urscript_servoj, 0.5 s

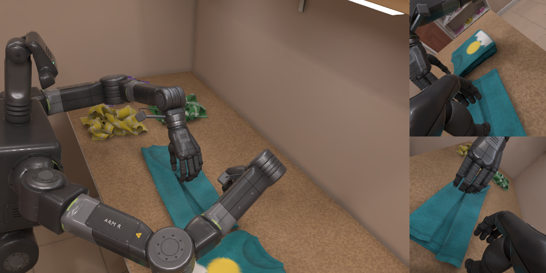R joints 87 57 -59 78 115 -88 -59, 535 -301 103, 1 7 -100, 14 99 8, 44, tips 15 17 124, 21 77 125, 4 76 125, -12 77 122, -28 79 110. L joints 99 6 -74 86 93 -72 -8, 445 -145 117, 0 5 -100, -3 100 5, 44, tips 15 -17 125, 21 -76 126, 4 -76 125, -13 -77 122, -28 -79 109. Torso joints 182. Base. Camera -13 -1008 844, 45 72 -52, 87 -50 6
servoj([1.5178, 0.9875, -1.0322, 1.3586, 2.0064, -1.5341, -1.0294]) # right
rq_move(138) # right
set_thumb([0.015, 0.017, 0.124]) # right
set_index([0.021, 0.077, 0.125]) # right
set_middle([0.004, 0.076, 0.125]) # right
set_ring([-0.012, 0.077, 0.122]) # right
set_little([-0.028, 0.079, 0.110]) # right
servoj([1.7279, 0.0982, -1.2932, 1.4998, 1.6289, -1.2503, -0.1472]) # left
rq_move(138) # left
set_thumb([0.015, -0.017, 0.125]) # left
set_index([0.021, -0.076, 0.126]) # left
set_middle([0.004, -0.076, 0.125]) # left
set_ring([-0.013, -0.077, 0.122]) # left
set_little([-0.028, -0.079, 0.109]) # left
set_torso([0.182])
set_base([0.000, 0.000, 0.0000])

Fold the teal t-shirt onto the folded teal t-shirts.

servoj([1.4515, 0.9973, -1.0405, 1.3754, 1.9954, -1.4774, -1.0666]) # right
rq_move(137) # right
set_middle([0.004, 0.076, 0.126]) # right
set_ring([-0.013, 0.077, 0.122]) # right
set_little([-0.028, 0.080, 0.110]) # right
servoj([1.7706, -0.1162, -1.4576, 1.3140, 1.7101, -1.1089, -0.2377]) # left
rq_move(139) # left
set_middle([0.004, -0.077, 0.125]) # left
set_base([0.000, 0.000, -0.0002])
